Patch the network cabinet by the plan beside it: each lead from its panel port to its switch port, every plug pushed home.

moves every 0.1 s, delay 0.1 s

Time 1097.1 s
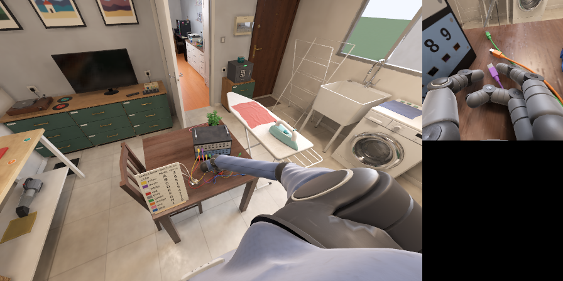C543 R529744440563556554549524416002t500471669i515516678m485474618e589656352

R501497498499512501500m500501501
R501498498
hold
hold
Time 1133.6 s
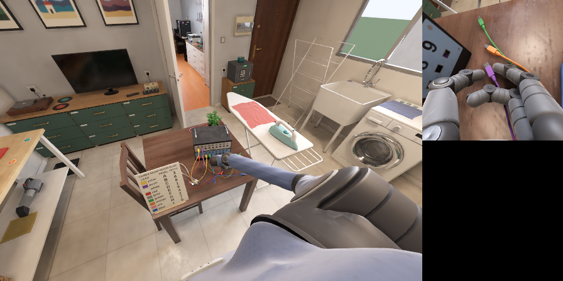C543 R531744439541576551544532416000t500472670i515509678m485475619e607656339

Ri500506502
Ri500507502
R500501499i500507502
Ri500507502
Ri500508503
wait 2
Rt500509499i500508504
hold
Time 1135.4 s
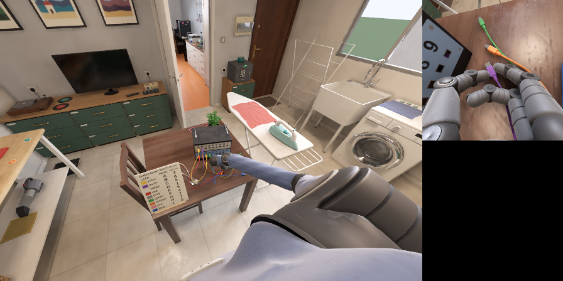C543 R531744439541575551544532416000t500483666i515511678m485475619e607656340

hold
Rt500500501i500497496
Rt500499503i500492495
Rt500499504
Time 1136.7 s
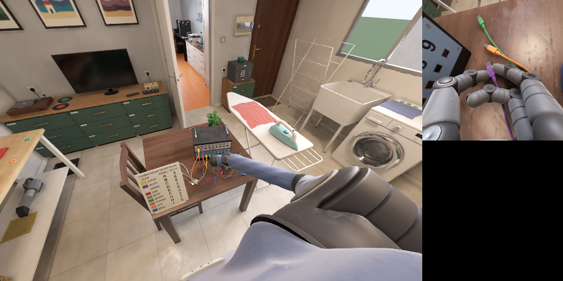C543 R531744439541576551544532416000t500482667i515508674m485475619e607656339

R500496499
R500495499
R500494499
R500492499
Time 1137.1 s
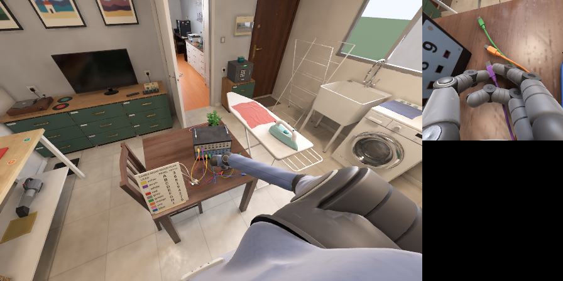C543 R531743439541576551544532416000t500482667i515508674m485475619e607657338

R499491499
R499490499
R499490499
R500493499
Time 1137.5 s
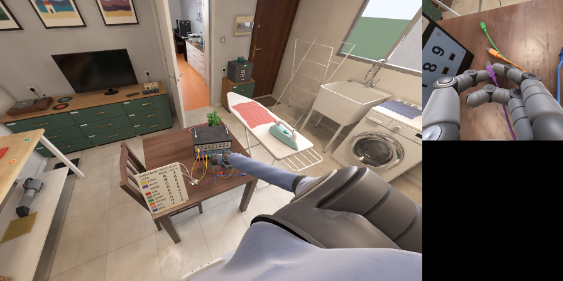C543 R531740439541576551544532416000t500482667i515508674m485475619e607657337

hold
hold
hold
R500502499
R500505499
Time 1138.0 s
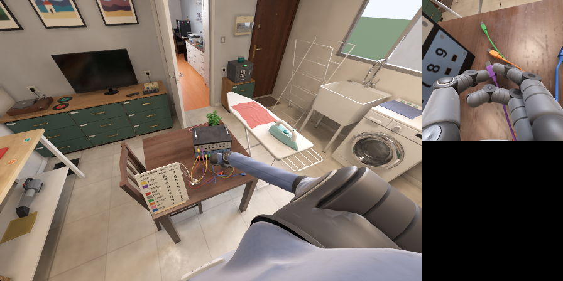C543 R531740439541576551544532416000t500482667i515508674m485475619e607657337

R500506499
R499506499
R499505499
R499505498
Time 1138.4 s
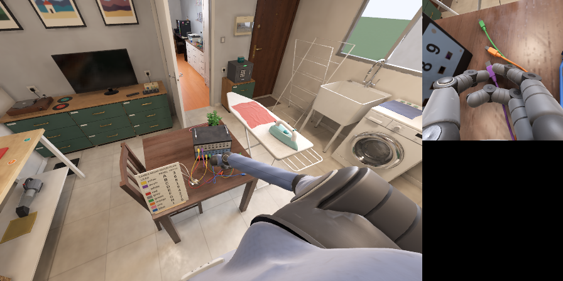C543 R531743439541576551544532416000t500482667i515508674m485475619e607656339

R500503498
hold
hold
hold
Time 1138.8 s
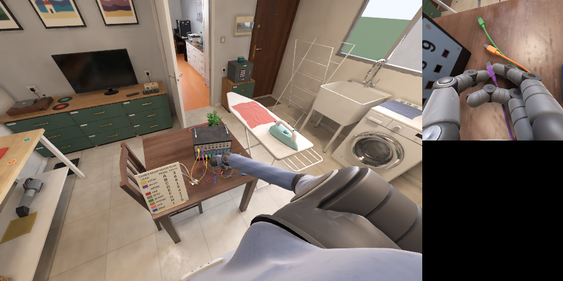C543 R531744439541576551544532416000t500482667i515508674m485475619e607656339

Rt500483504i500504504
Rt500484503i500502504
Rt500486501
Rt500494500i500504504
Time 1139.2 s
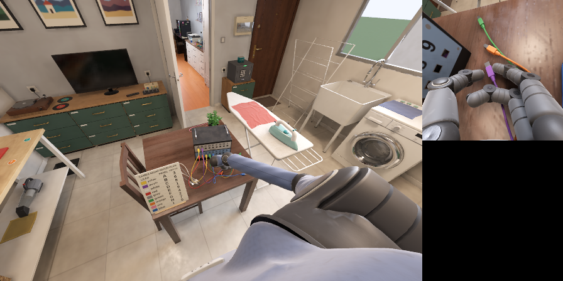C543 R531744439541576551544532416001t500468669i515508677m485475619e607656339

Rt500501500i500506504
Rt500503501i500508504
Ri500510503
Ri500512502
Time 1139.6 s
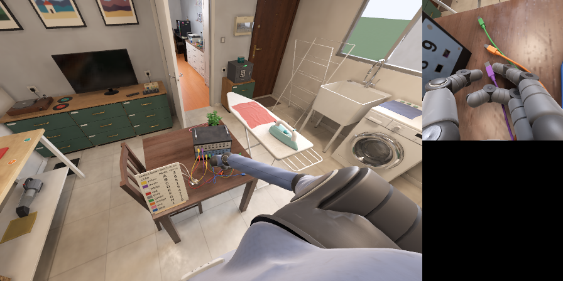C543 R531744439541576551544532416000t500469669i515509678m485475619e607656339

Ri500512501
hold
Ri500511502
Ri500509503
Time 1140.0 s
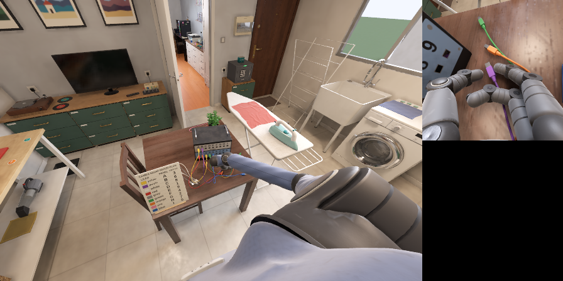C543 R531744439541576551544532416002t500470670i515513676m485475619e607656339

Ri500506504
R500497498i500500503
R500493498i500496502
R500491499i500494501
R500491499i500495500
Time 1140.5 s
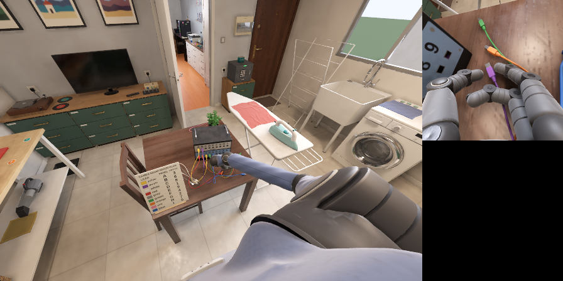C543 R531742439541576551544532416000t500470670i515510679m485475619e607657338

R499493499t500501500i500499499
Ri500502499
hold
hold
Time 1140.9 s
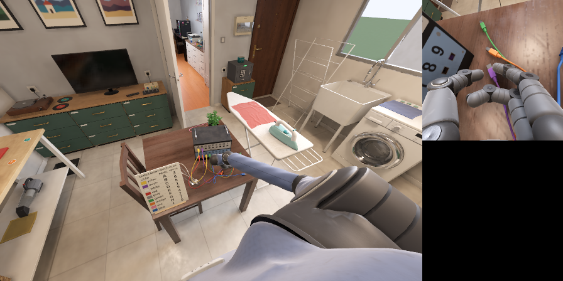C543 R531741439541576551544532416000t500470670i515510678m485475619e607657338

R497499496500503499500
R494500494499506497500
R494501495499505497500
R498502499
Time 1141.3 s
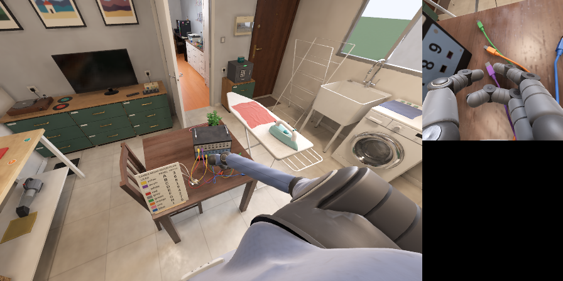C543 R529742438546575547540530414000t500471669i515510678m485475619e602661337

R502502501
R502502500
R501501500
hold
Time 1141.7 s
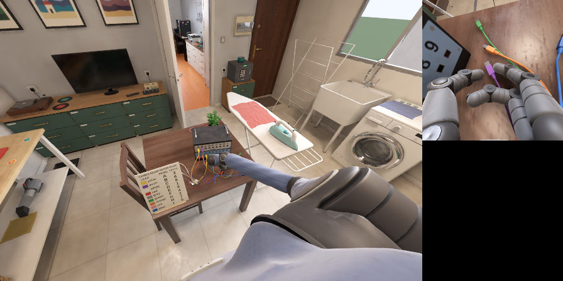C543 R530743438546575547540530413000t500471669i515510678m485475619e602660338

R500499499
hold
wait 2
R501499500500501500500
R502500501
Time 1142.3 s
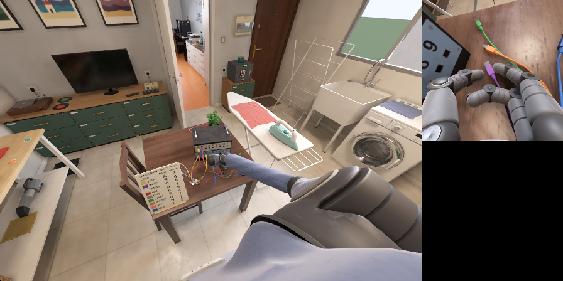C543 R530743439546575547540530413000t500471669i515510678m485475619e602660338

R501501501
hold
R500500499i500501501
hold
R500500499i500502502
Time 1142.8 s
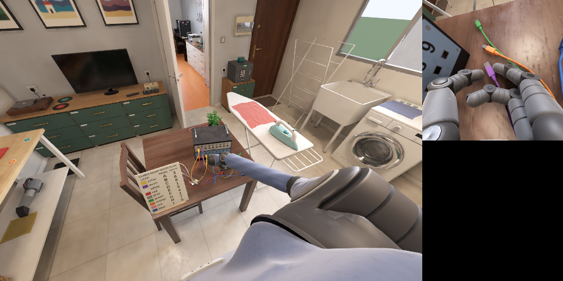C543 R531744439547575547539530413000t500471669i515509677m485475619e602660338

R500500499i500504503
Ri500506503
Ri500507504
Ri500509504
R500499499i500510504
R500498499i500512503
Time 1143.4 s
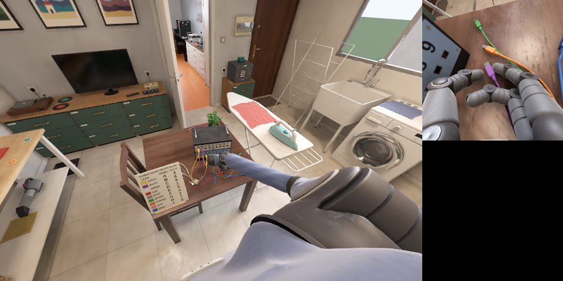C543 R531744439547575547539530413000t500471669i515509678m485475619e602660338

Ri500512502
Ri500512501
Ri500509501
Ri500505501
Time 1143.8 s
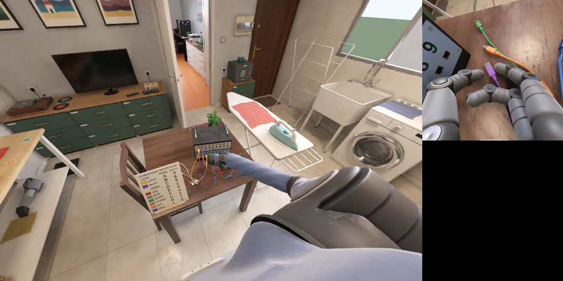C543 R531743439547575547539530413002t500471669i515515678m485475619e602660338

Rt500506499i500499501
Ri500495501
Ri500492501
Ri500492501
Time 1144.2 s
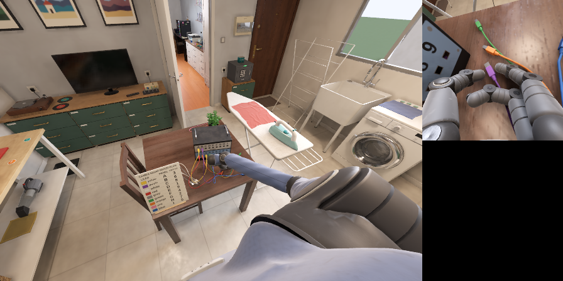C543 R531743439547575547539530413000t500475669i515512679m485475619e602660338

Ri500492499
Ri500496499
Ri500501498
R500498499i500505499
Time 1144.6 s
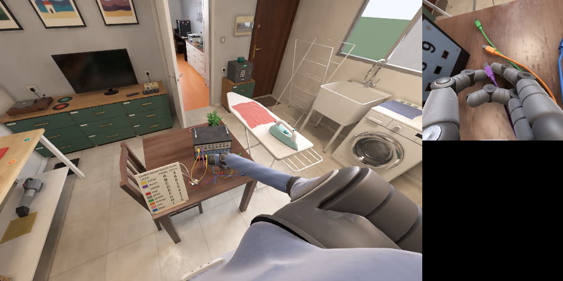C543 R531744439547575547539530413000t500476669i515505678m485475619e602660338

Ri500506500
hold
hold
R499499500498500497500
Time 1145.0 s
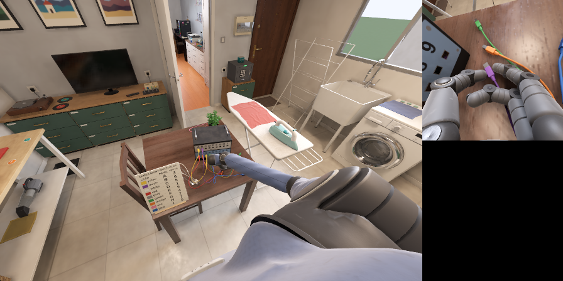C543 R531744439547575547539530413000t500476669i515510678m485475619e602660338

R498499500496500494500
hold
Ri500501501
hold
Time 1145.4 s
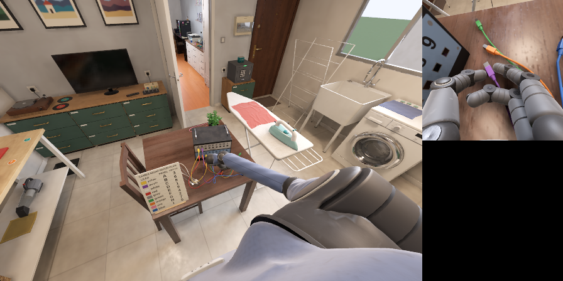C543 R530744439550574544541525412000t500476669i515510678m485475619e598662338

hold
R500499499i500488493
Ri500487493
hold
Rt500501498
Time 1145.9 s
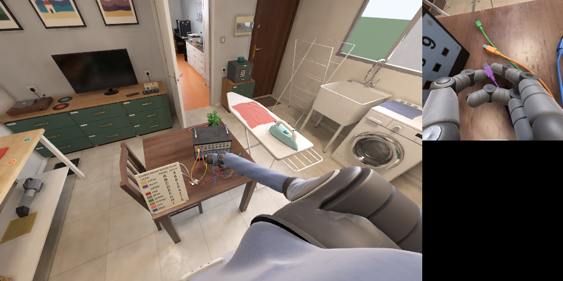C543 R530744439550574544541525412000t500476669i515502673m485475619e598662338

R500498499t500503497
Rt500503497
Rt500504497
Rt500505496
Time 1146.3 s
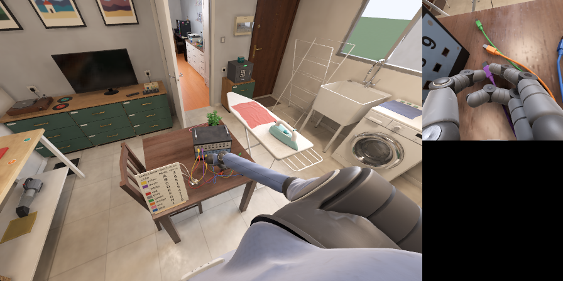C543 R530744439550574544541525412000t500475667i515501673m485475619e598662338

Rt500506496
hold
hold
R500497499
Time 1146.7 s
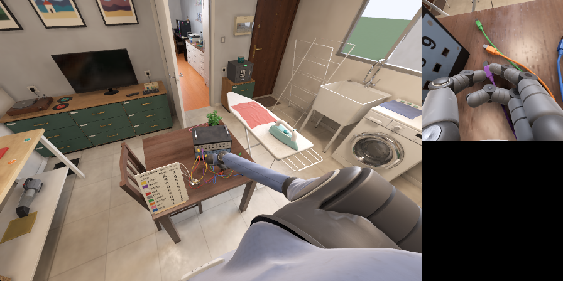C543 R530744439550574544541525412000t500476666i515502673m485475619e598662338

R500495499
R500494499
R499494499
R499493499
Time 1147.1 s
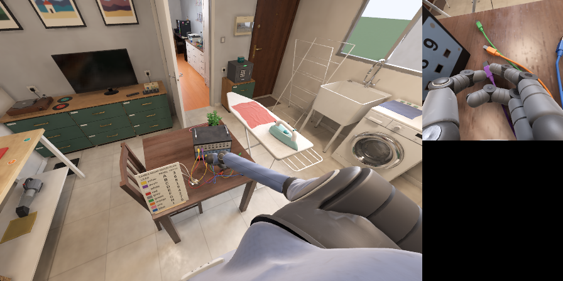C543 R530743439550574544541525412000t500476666i515502673m485475619e598662338

R500491498
R500491498
R499492499t500498504
R500494499
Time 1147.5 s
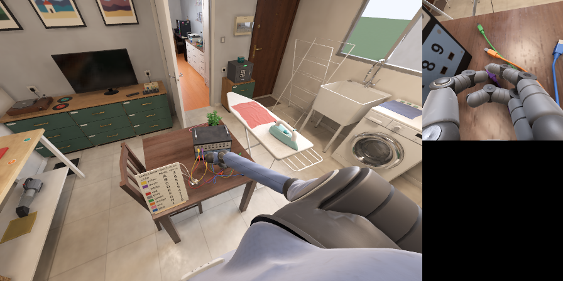C543 R530740439550574544541525412000t500481664i515498672m485475619e598663337

R500496499
hold
hold
hold
R498499499500499495500
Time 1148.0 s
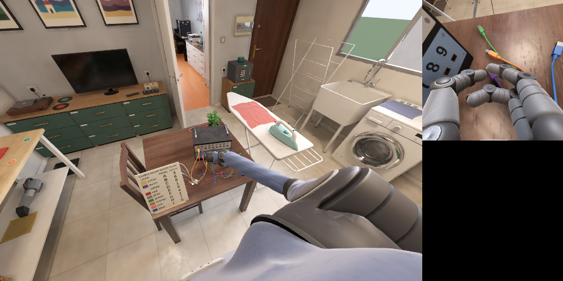C543 R530739439550574544541525412000t500476669i515498671m485475619e598663336

R496499499500499491500e493492518
R495499500501499489500e491490521
R496499499501498490500
R497498499501498494500
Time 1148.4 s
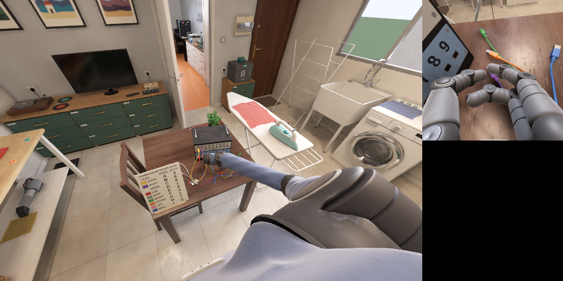C543 R529739439558567546545520413000t500477669i515498671m485475619e595659344

R499498499500499497500
hold
hold
hold
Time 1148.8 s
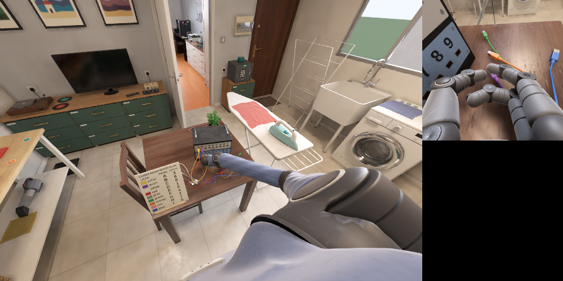C543 R529739439561564547547518414000t500477669i515498671m485475619e594659345

R499499499
hold
hold
Rt500501500i500515507
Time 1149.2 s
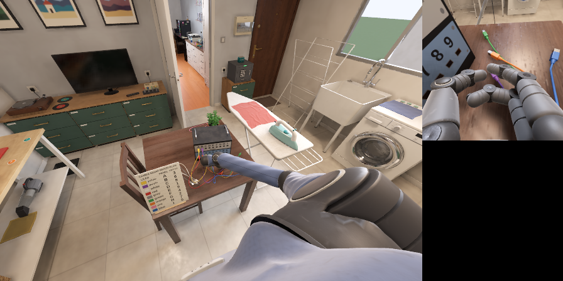C543 R529739439561564547547518414000t500477669i515498671m485475619e594659345

Ri500515506
Rt500501500i500514505
Ri500511502
hold
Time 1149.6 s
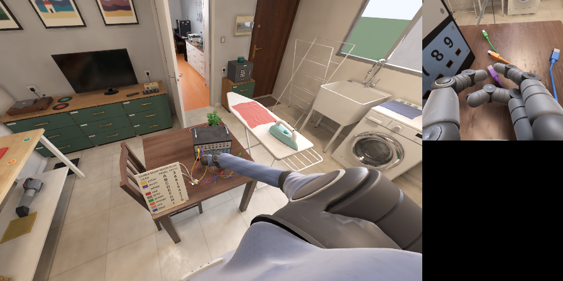C543 R529739439561564547547518414000t500478668i515514678m485475619e594659345

hold
hold
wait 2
R500499499500502501500
R501501499500503501500
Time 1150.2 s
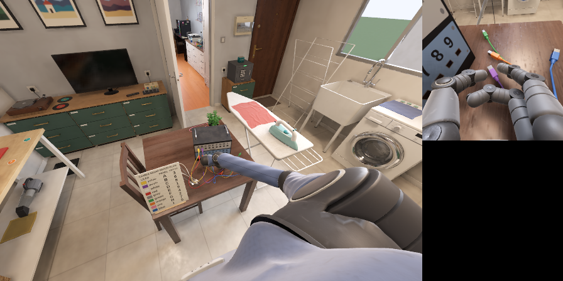C543 R529739439561564546547518414000t500478668i515518678m485475619e594659345

R501506499
R501509500501501500500
R501506501
R501501502
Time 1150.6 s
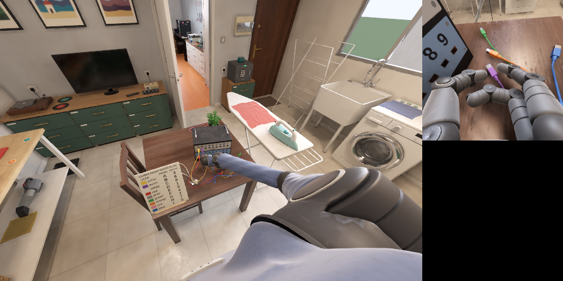C543 R529743440562565545544519412000t500478668i515518678m485475619e592660345

R501499502500500500500
R501498501
hold
hold
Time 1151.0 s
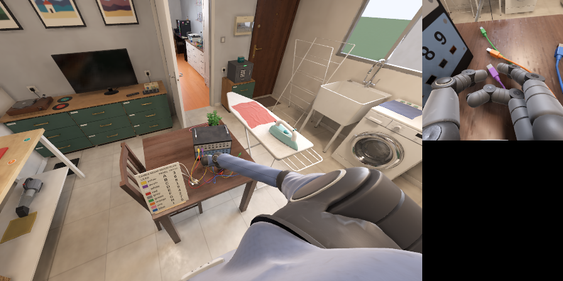C543 R530743441562565545544519412000t500478668i515518678m485475619e592659346

hold
R501501499
R501503500500499500500
hold
R500499499
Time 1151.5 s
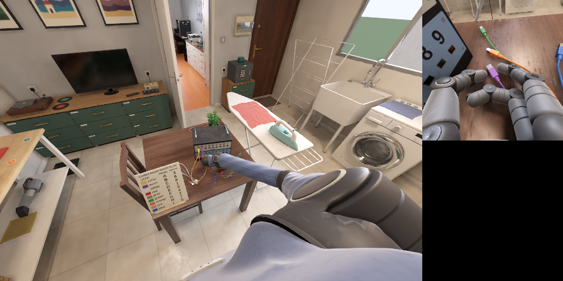C543 R530744441561565545545519413000t500478668i515518678m485475619e592659346

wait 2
R500499499t500501500
R500500499
Rt500502499
Rt500502497
Rt500501497
Rt500501497i500501499
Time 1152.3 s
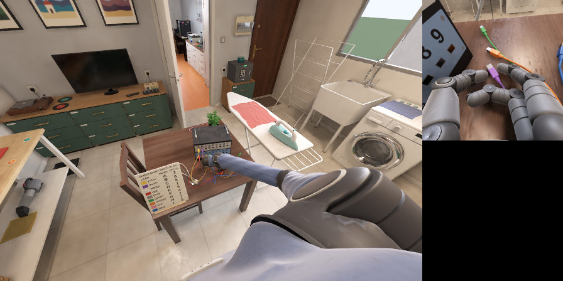C543 R530744441561565545545519413000t500479666i515518678m485475619e592659346

R499500499t500509500i500499500
Rt500508502i500482493
hold
Rt500507501
Rt500510498i500489495
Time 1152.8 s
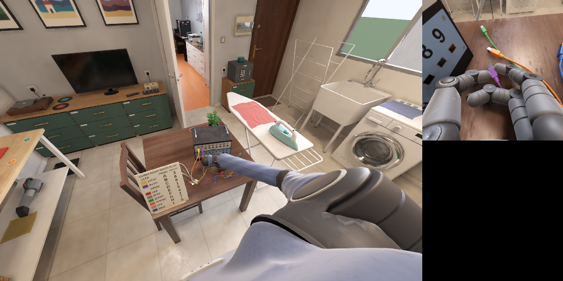C543 R530744441561565545545519413000t500485668i515511676m485475619e592659347

Rt500514495
Rt500514493
hold
Rt500512494
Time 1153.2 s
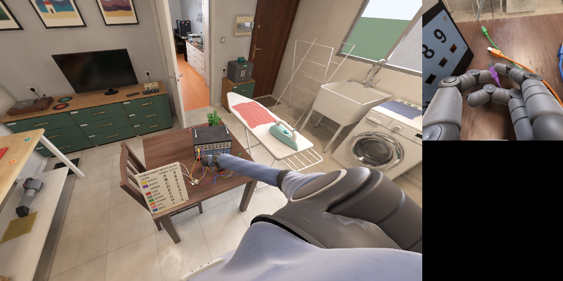C543 R530744442561565546545519413000t500487668i515513676m485475619e592659347

Rt500511494i500487494
Rt500510494
Rt500509495
Rt500508495
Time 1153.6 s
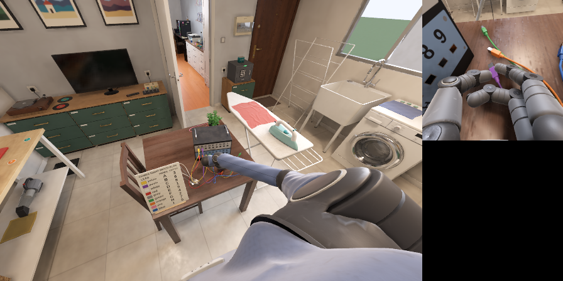C543 R530744442561565546545519413000t500487668i515512675m485475619e592659347

Rt500508495
R501499498t500508495
R501495498500500499500
R500493499t500509495
R499491499501499500500
R498490499501495502500
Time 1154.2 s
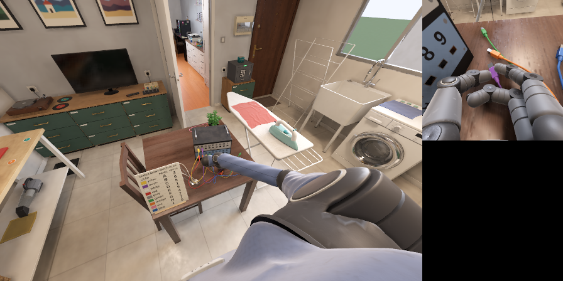C543 R530743441561564546545519413000t500486667i515512675m485475619e593658346

R498490498500491503500t500510494
R498489498500489504500
R498489498500488504500t500511494
R498489499500488504500
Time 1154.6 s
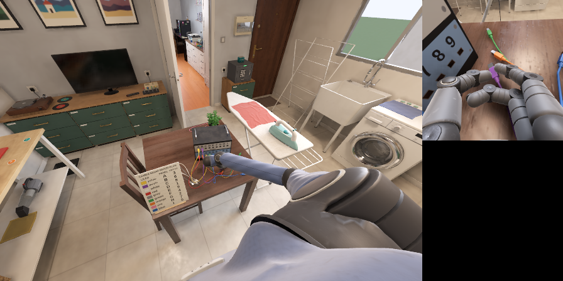C543 R529739441552567554555522419000t500487667i515512675m485475619e602652348

R497490498500488504500
R497490499500487505500
R498490500501486505500
R498490501501486505500
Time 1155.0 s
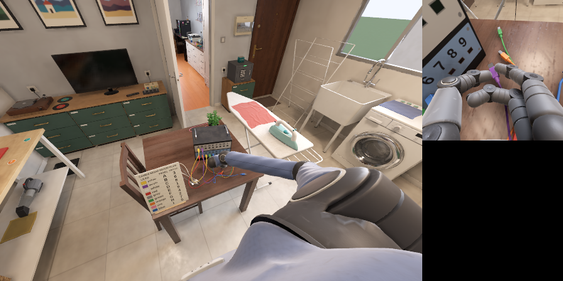C543 R527736441537569562568526431000t500487667i515513675m485475619e613639354

R498490501500485506500
R498490500500485506500
R499490500501485506500
R499491500501485506500
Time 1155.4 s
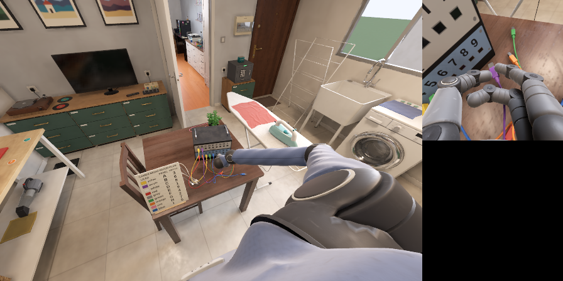C543 R526732441518570569579531447000t500487667i515513676m485475619e622620362

R499491501501485505500
R498492503500486504500
R497494506500488504500
R497495508500489504500
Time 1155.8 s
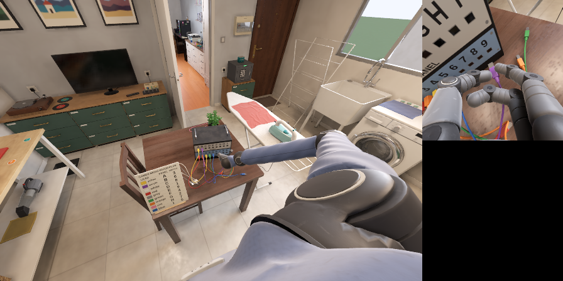C543 R525730442500570571586536464000t500487667i515513676m485475619e628609364

R497496508500489503500
R498497506500493502500
R497498504500496501500
R498498503
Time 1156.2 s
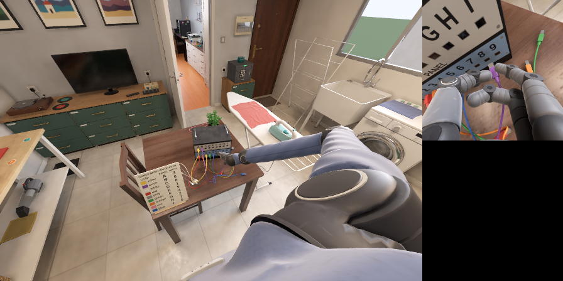C543 R523729445489570570588539474000t500487667i515513676m485475619e630606364

R499498502
R499499501
R499499501500499500500
hold
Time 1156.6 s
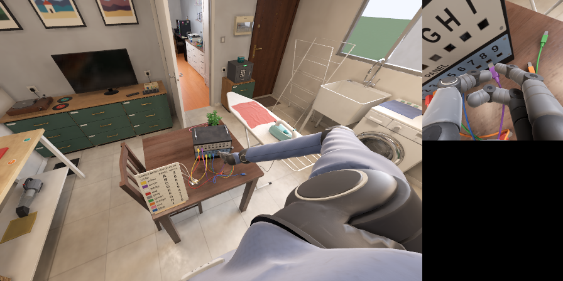C543 R523729447489570570588540475000t500487667i515513676m485475619e629606364

hold
hold
R499498500499500499500
R499498502498499498500
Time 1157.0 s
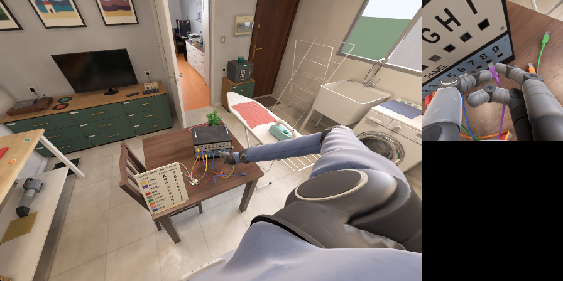C543 R523730447488571570589539475000t500487667i515513676m485475619e629606365

R498498503498499498500
R498499502498499499500
R499499500498499499500
R500498500
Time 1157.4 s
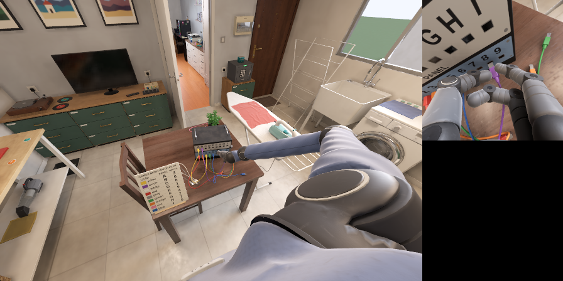C543 R522730448489573568590537476000t500487667i515513676m485475619e628606365

hold
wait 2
R500499499
R500499500
R500499500
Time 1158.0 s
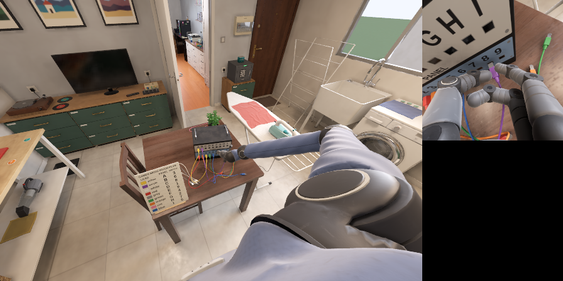C543 R523730449489573567590536476000t500487667i515513676m485475619e628606365

hold
R499499500
hold
R500498500
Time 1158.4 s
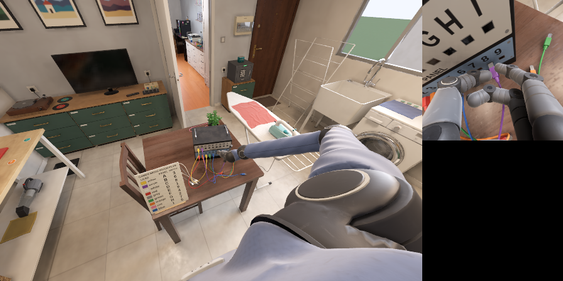C543 R522730449489573567590536476000t500487667i515513676m485475619e628606366

R500497500
hold
R500498500
hold
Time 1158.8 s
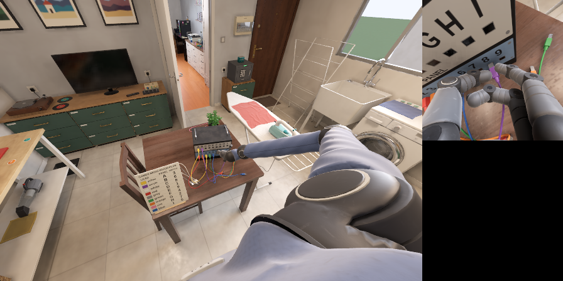C543 R523730450489573567590536476000t500487667i515513676m485475619e628606366

R499498501
hold
R500498500
hold
